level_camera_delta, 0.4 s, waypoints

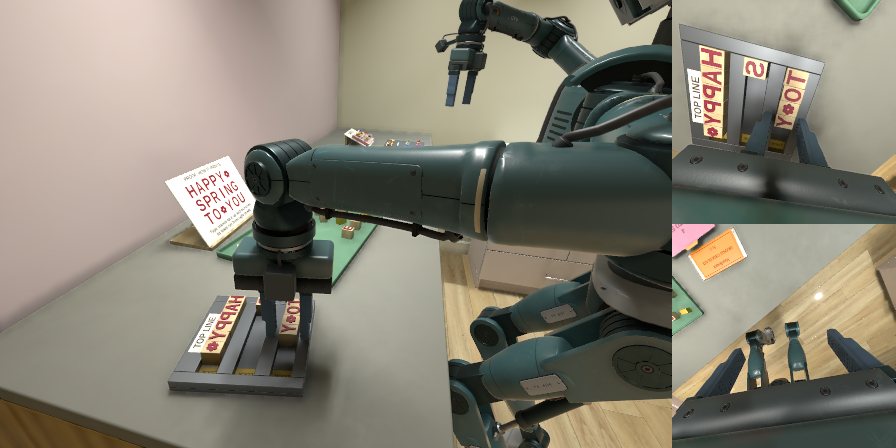R 335 61 919, 0 100 0, 64 0 77, 110. L -54 303 317, -1 100 -1, 100 1 -3, 33. Base. Camera 338, 1 43 90, 100 -3 0

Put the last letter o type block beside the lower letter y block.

L499461540 B500500500
